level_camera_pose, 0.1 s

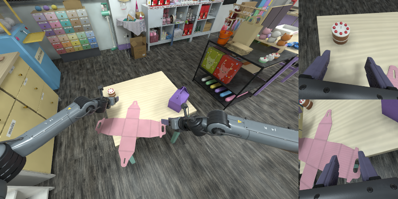R 105 575 313, -50 71 50, 86 35 36, 44. L -272 588 497, -5 65 76, 100 1 6, 78. Base. Camera 669, 0 77 64, 100 0 0
R526644328450571550586535536044 L432647374495565576600501506078 B500500500

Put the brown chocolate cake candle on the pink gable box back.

L429650380494559580600500507078
